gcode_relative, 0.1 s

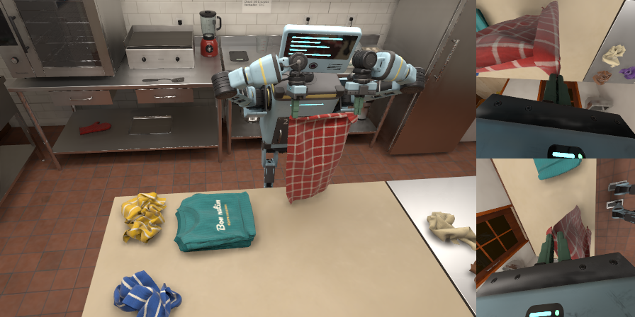R 365 -141 1350, 36 0 -93, -93 0 -36, 9. L 361 131 1351, 35 1 -94, 16 98 7, 2. Base. Camera 1341 -498 2004, -74 10 -67, 11 99 3

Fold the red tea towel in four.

T1 G91 G1 X8.6 Y0.6 Z-10.1 A0.0 B0.0 C0.0 S4.3
T2 G91 G1 X8.9 Y-0.5 Z-10.5 A0.0 B0.0 C0.0 S0.0
